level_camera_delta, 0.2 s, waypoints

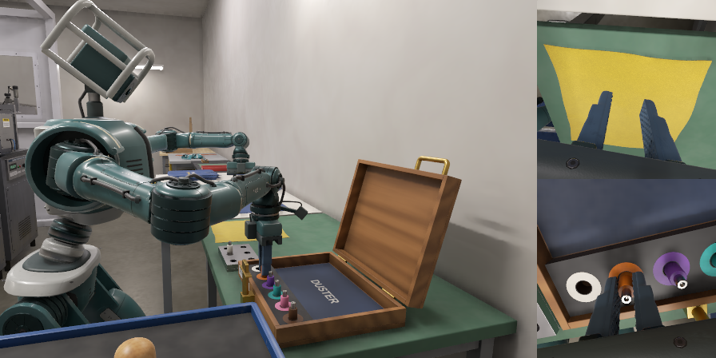R -6 335 804, 0 100 0, 28 0 -96, 14. L -106 274 1391, 2 97 -25, 99 1 11, 30. Base. Camera 387, 0 15 99, 100 -1 0

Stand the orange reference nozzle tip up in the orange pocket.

R500505500500499499490 L500500500500500500500
